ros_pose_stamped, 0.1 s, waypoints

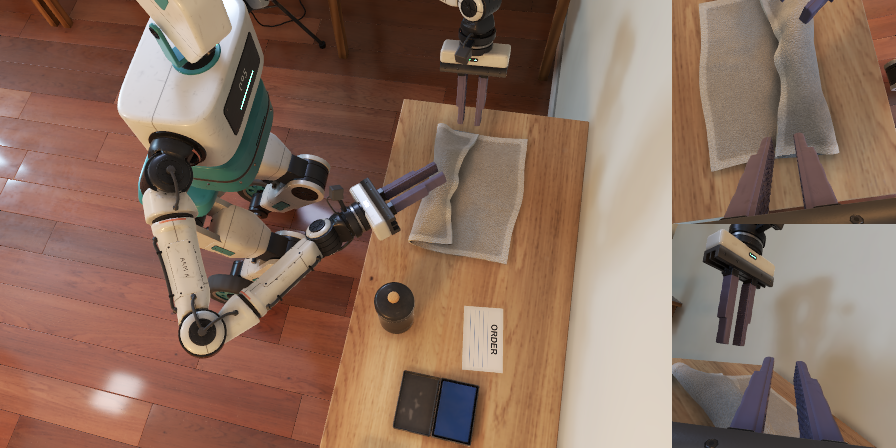R 561 -111 111, 78 62 9, 57 -77 29, 24. L 613 46 91, 3 -34 -94, -100 7 -5, 24. Base. Camera 628 -718 1207, -20 39 -90, 97 20 -13
right_pose: {position: {x: 0.5609, y: -0.1109, z: 0.1105}, orientation: {x: -0.598, y: -0.313, z: -0.725, w: 0.138}}
right_gripper: {position: 0.0239}
left_pose: {position: {x: 0.6129, y: 0.0457, z: 0.0907}, orientation: {x: 0.670, y: -0.722, z: 0.138, w: 0.109}}
left_gripper: {position: 0.0239}
base: {forward: 0.0000, left: 0.0000, turn_left: 0.000}

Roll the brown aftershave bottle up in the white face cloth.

right_pose: {position: {x: 0.5687, y: -0.0928, z: 0.1077}, orientation: {x: -0.646, y: -0.142, z: -0.746, w: 0.078}}
left_pose: {position: {x: 0.6132, y: 0.0456, z: 0.0906}, orientation: {x: 0.670, y: -0.722, z: 0.136, w: 0.108}}
